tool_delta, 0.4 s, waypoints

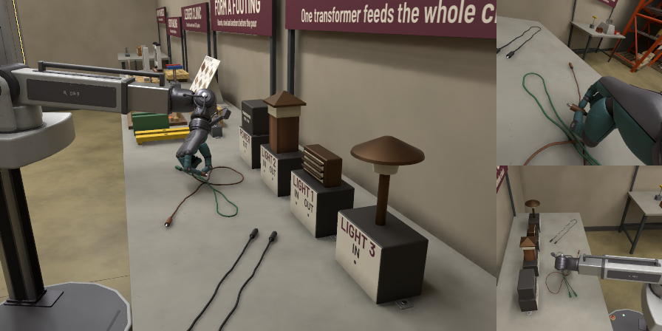R -137 417 1116, 28 93 -23, -65 1 -76, 0, tips 18 37 104, 19 57 102, 7 33 70, -8 29 64, -17 31 57. Base. Camera 1309, -1 33 95, 100 2 0

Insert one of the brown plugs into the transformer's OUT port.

R453432484513500456500t501512492i502489494m500500500r500500499l501500500 B500500500
